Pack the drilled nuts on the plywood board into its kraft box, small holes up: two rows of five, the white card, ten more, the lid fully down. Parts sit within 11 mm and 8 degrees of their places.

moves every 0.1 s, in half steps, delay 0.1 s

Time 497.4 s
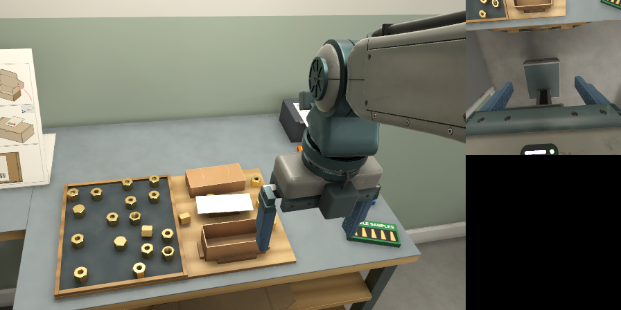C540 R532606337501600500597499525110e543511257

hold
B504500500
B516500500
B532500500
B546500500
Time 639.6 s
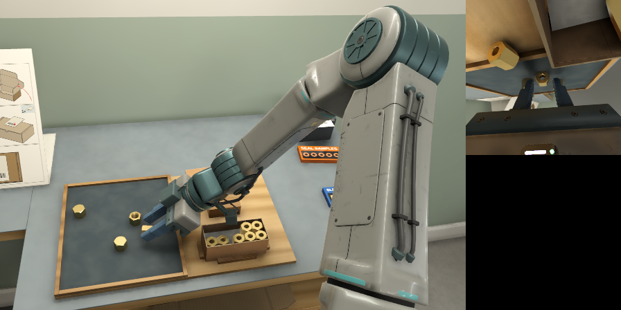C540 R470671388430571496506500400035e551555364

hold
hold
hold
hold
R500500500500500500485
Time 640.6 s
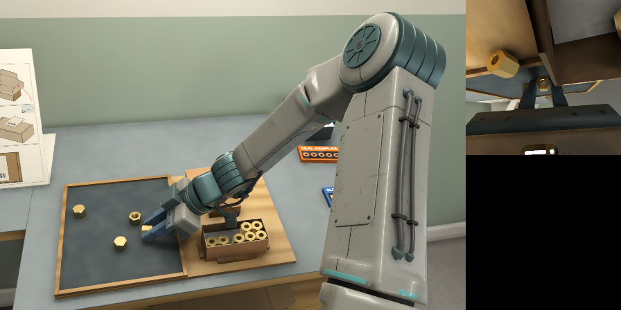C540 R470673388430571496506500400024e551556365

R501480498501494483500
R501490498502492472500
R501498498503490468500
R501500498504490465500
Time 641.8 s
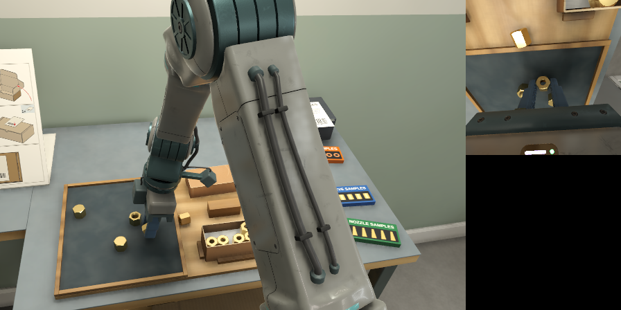C540 R472669388484599496526500403024e500539344

R504502499510488465500
R502502499510488465500
R503502497512488465500
R503500497513490467500
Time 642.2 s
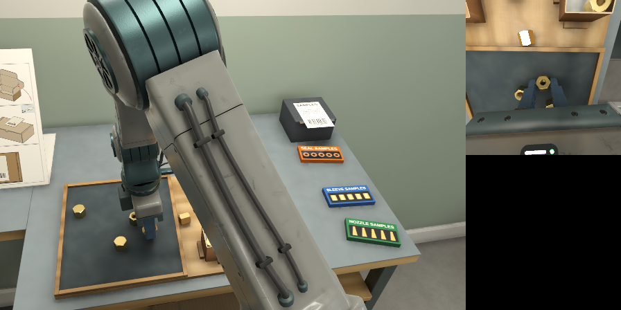C540 R472669388508600503533500406024e484541334

R503500497513490467500
R504500499515488466500
R504502499515488466500
R504500499515488468500
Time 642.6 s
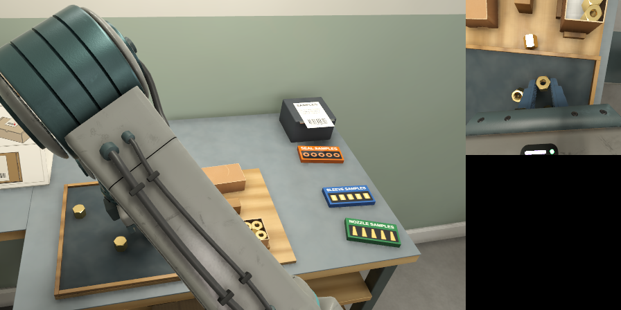C540 R473669388534593516542500409024e465549320

R504500499515490468500
R504500499518490469500
R503500497518488469500
R501502498518488469500
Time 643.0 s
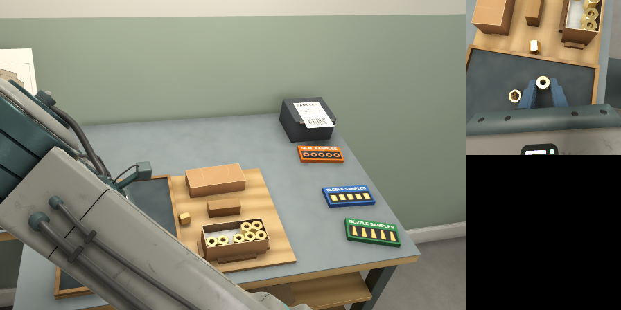C540 R474669387550583527548500412024e456557311

R502506499514492477500
R502516499509496487500
R502518501
hold
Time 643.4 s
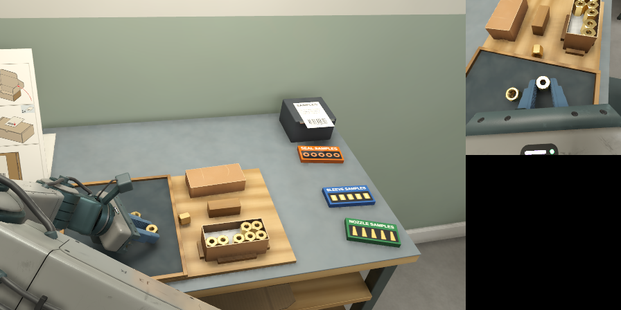C540 R474670387560570538553501415024e448567302

hold
hold
R502500499500500500511
R500500500
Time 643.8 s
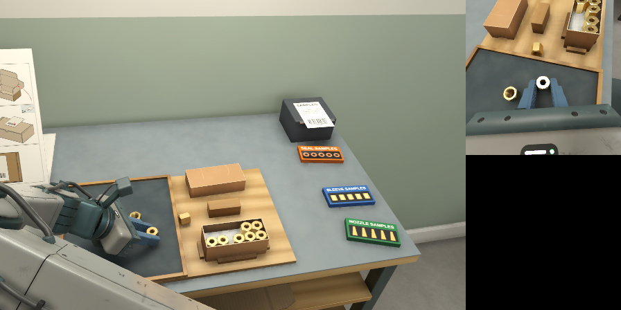C540 R474672387560570538553501415024e448568302

hold
hold
R500500500499498502500
R500500500493492511500
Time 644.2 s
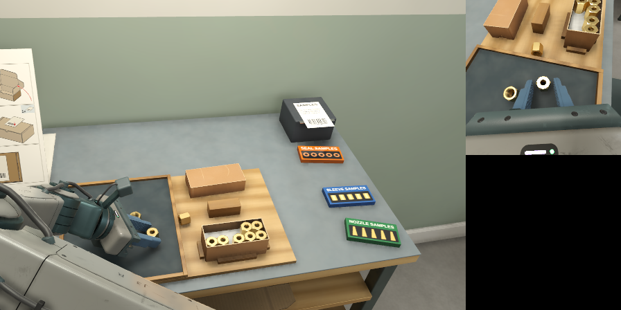C540 R474672387560570539553501415035e448568302

R502498499485484519500
R502496499482480524500
R500498500480480525500
R498498499478480523500
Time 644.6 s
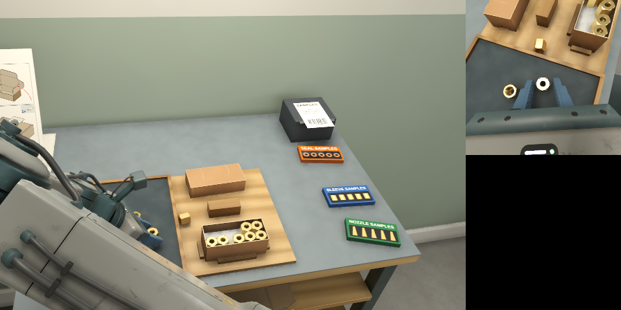C540 R474672387543583536564500423035e456556309

R500498500478478523500
R500496500478478523500
R500498500477480522500
R500498500475480522500
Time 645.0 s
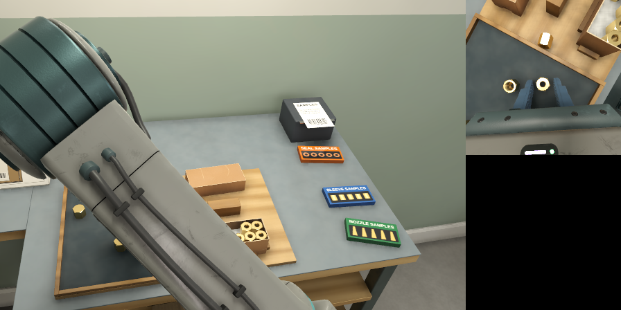C540 R474671387526592528574500433035e467546319

R499498498475480520500
R500496500475480520500
R498496499474480518500
R500498500474480516500
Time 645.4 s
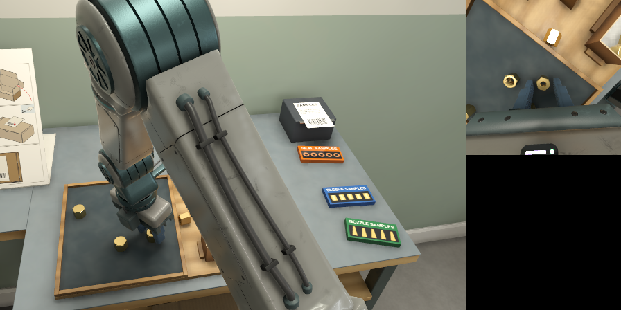C540 R474671387510599514583500444035e485539333

R500496500476482516500
R500498500484488509500
R500500500493496504500
hold
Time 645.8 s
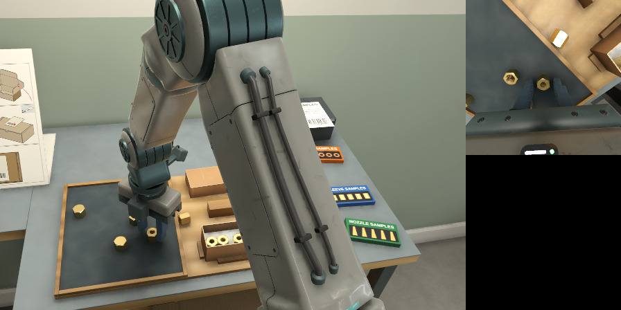C540 R474671387501600501588500453035e499539343

hold
R502500499500500500480
hold
hold
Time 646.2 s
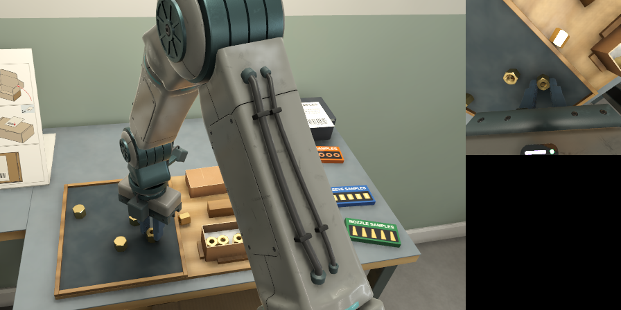C540 R474671387500600501588500453021e499539344

hold
R500496500500500500492
R500476500
R506456500500496500500
R522444497500486500500
R537446497500476500500
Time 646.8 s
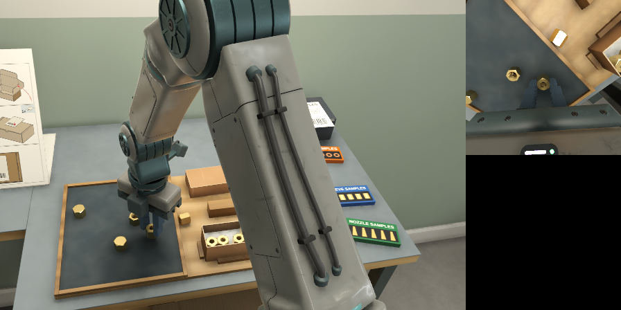C540 R474666387500600501589500454021e501536341

R548462498500468500500
R551482497500466500500
R551494497500466500500
R551496497499466498500
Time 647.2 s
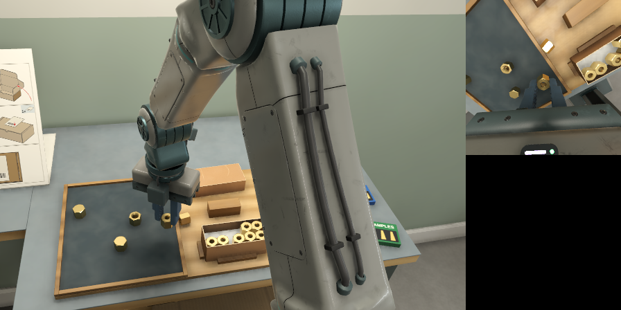C540 R483658386500600501596500473021e510530338

R553496496499466498500
R551496497500466500500e545492505
R551498497498466501500
R552498499498466501500
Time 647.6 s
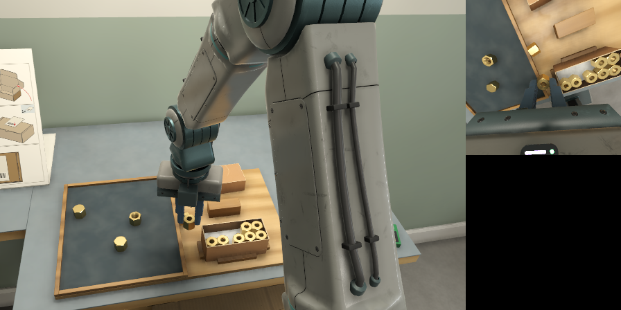C540 R493657385500600501600500498021e518528338

R548498498500468500500
R539498497500474500500
R524498497500484500500
hold
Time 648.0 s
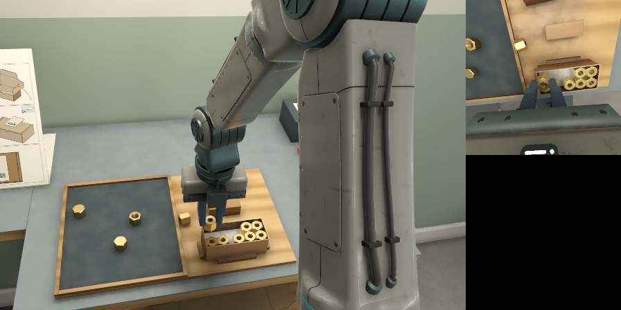C540 R503657385500600500598500520021e526527338

hold
hold
R501510502
R501518502
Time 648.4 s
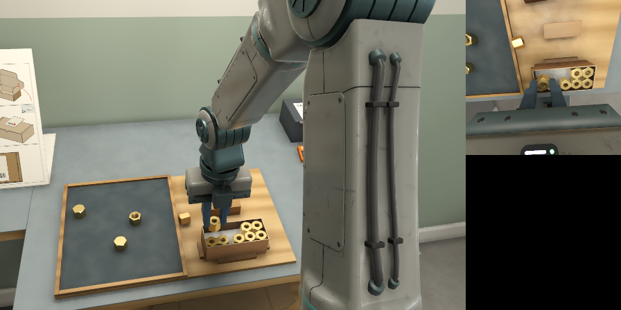C540 R504657384500600500597500523021e527526338

R498522501
R496520499
R493518498
R490514501
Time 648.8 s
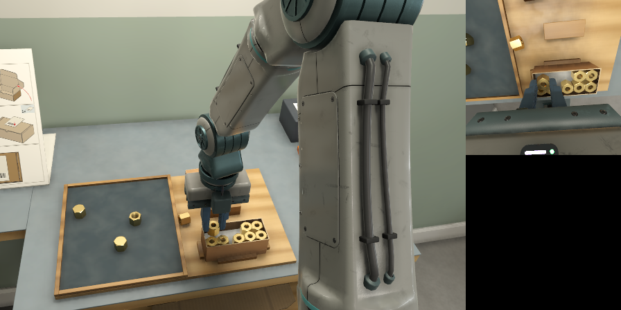C540 R504661384500600500597500523021e525529341

R492508500
hold
hold
hold
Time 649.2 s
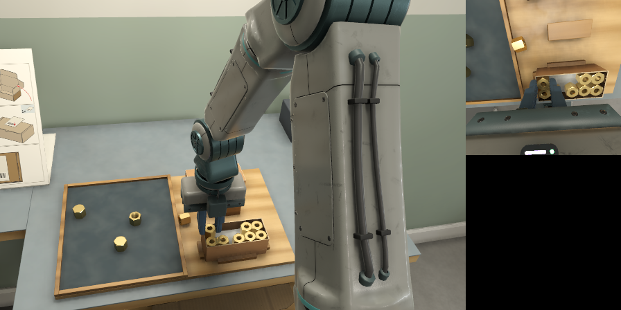C540 R502663385500600500597500523021e524530342

R500500500500500500510
hold
hold
hold
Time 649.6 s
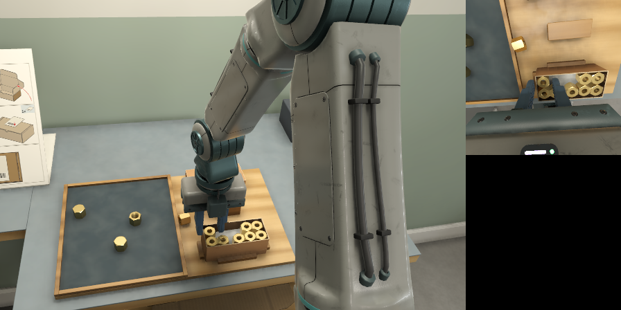C540 R502663385500600500597500523031e524530342

R496494501498504499500
R489482503493508498500
R475482508487516498500
R462492512480522496500
R454502514474526497500
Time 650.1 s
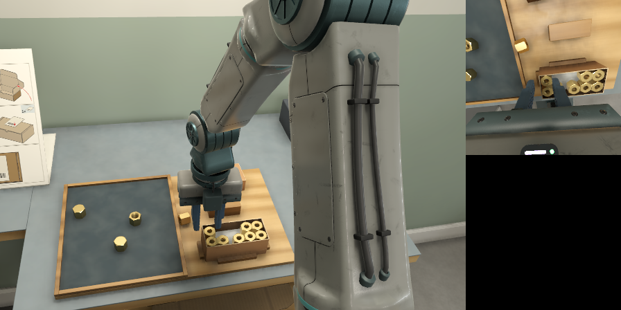C540 R500661385501600495599500517031e523530343

R452504515472528498500
R456504513473528500500
R453506512473528502500
R452506513474528504500
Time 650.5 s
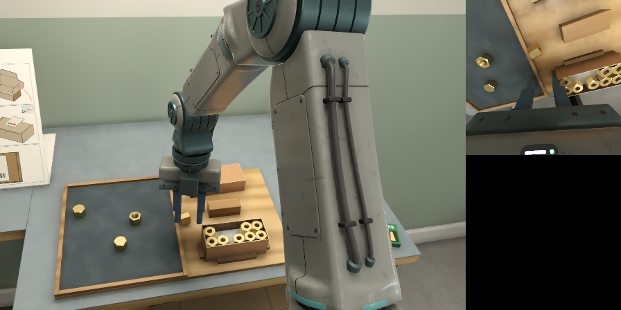C540 R491661388500597476600499497031e519538351

R454504514474528504500
R454504514475528506500
R453506512475528508500
R453506512473528508500
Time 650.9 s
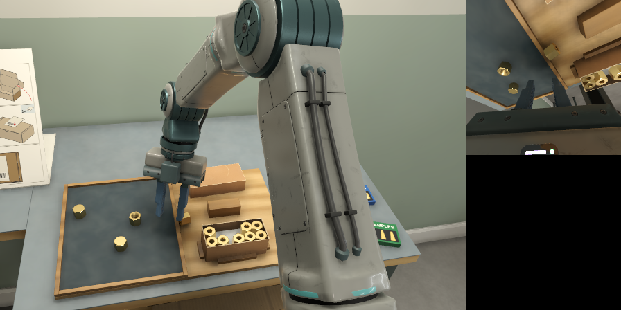C540 R481662391491591460597499477031e517548359

R454504514474528510500
R452504515476528511500
R454504514476528511500
R458510513478526511500
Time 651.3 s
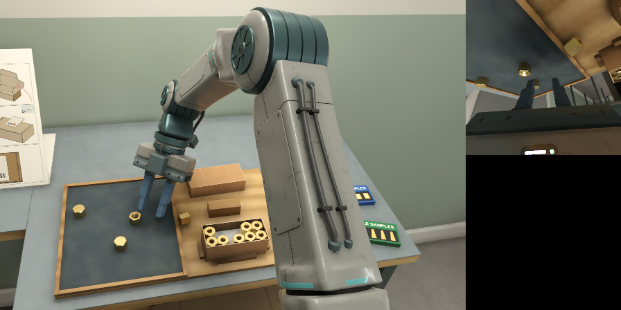C540 R470663394474580446590500456031e518560368

R466522510483522512500
R475522508488516510500
R489512503
hold
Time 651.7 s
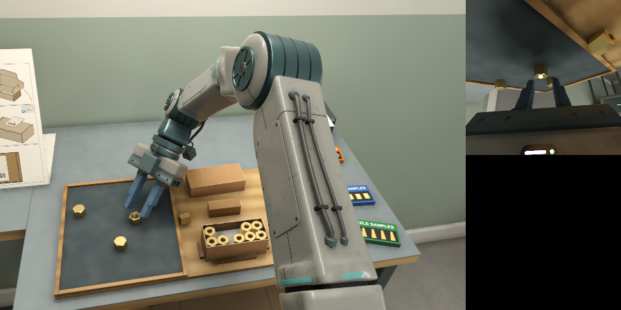C540 R463667396461571442583500444031e519568372

hold
R500512500500500500504
R500524500
R499528498
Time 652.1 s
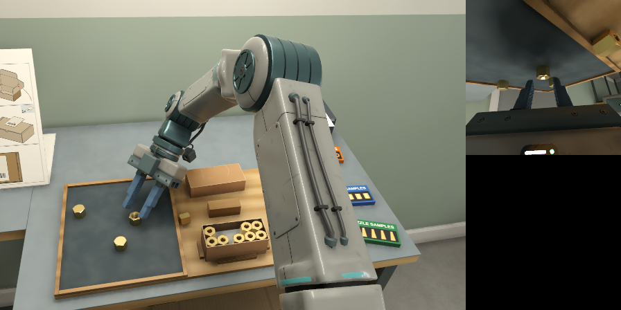C540 R463668396460571442583500444035e519569372

R501522498
R502514499
hold
hold
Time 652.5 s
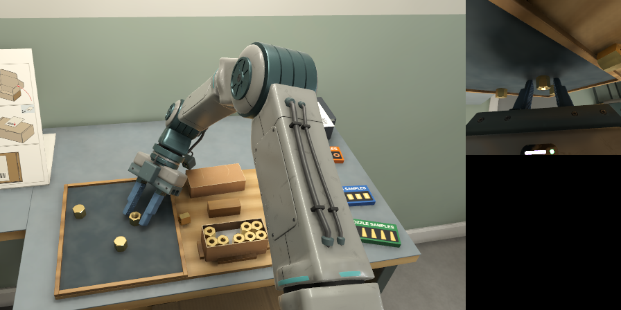C540 R463673396461571442583500444035e519572373

hold
R500498500500500500485
hold
hold
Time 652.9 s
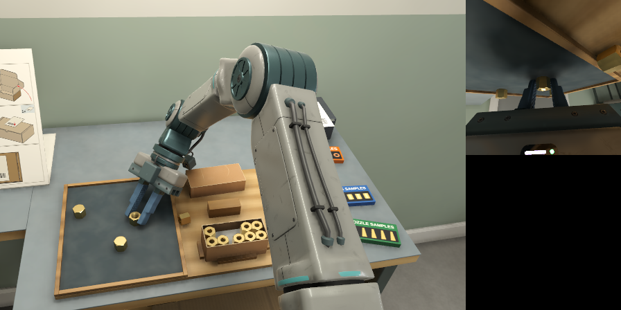C540 R463673396461571442583500444025e519572373

R500500500500500500493
R500496500507500496500
R500486500517500488504
R500482500526500482500
R500490500531500478500
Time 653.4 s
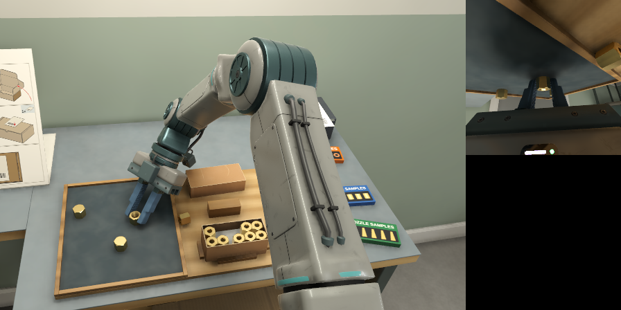C540 R463671396464578448583500444024e516564369

R500498500531500478500
R500498500531500478500
R501498502531500478500
R501498502532500480500
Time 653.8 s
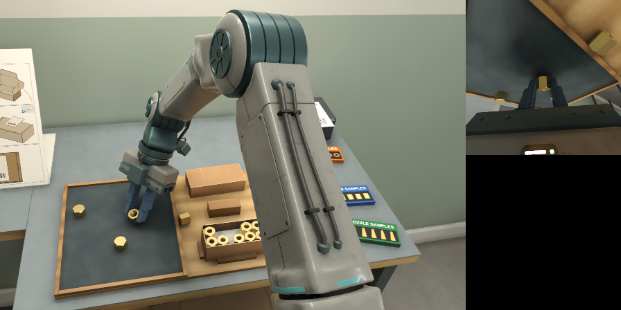C540 R463670396476590464582499443024e510556363

R500500500530498481500
R502500499531498478500
R500500500531500478500
R500498500531500478500
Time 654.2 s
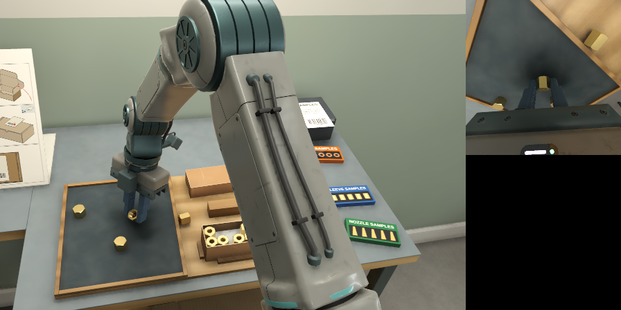C540 R464670397490598485583500444024e501548354

R501498502531500478500
R501500502532500480500
R500500500532500480500
R502500499531500478500
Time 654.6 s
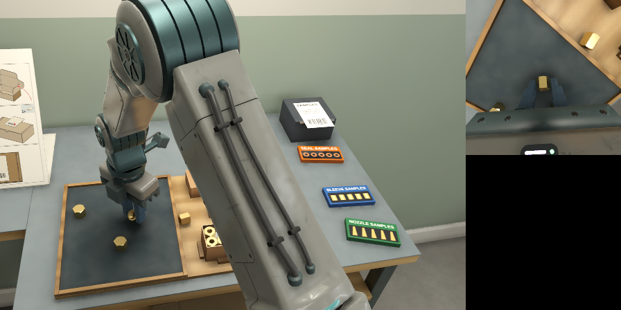C540 R463670397505600507583500444024e488544342

R502500499531500478500
R501500502531500478500
R501500502531500478500
R500500500531500478500
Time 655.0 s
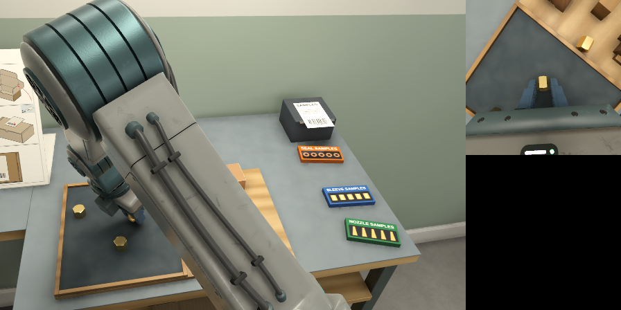C540 R464670397521593531583500444024e468548324

R502500499531500478500
R502502501531500478500
R501506502532502480500
R500514500528500481500
